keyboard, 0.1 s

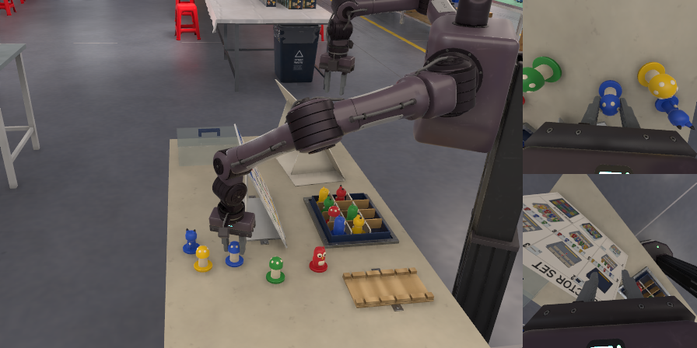R 269 528 1681, 0 100 0, 88 0 -47, 43. L -51 792 1102, 5 98 20, -97 0 25, 34. Base. Camera 840, 1 46 89, 100 -3 0

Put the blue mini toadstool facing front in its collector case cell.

L> r1 x6
